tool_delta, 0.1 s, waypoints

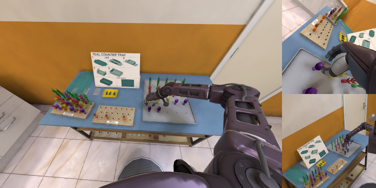R 61 551 364, 0 100 0, -97 0 24, 27, tips 13 19 104, 20 59 105, 5 59 106, -9 34 56, -18 33 50. Base. Head -12 50. Camera 646, 0 77 64, 100 0 0

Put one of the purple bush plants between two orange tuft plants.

R500499505500500500501t499499500i500500500m500500500l501500499 B500500500 E501500
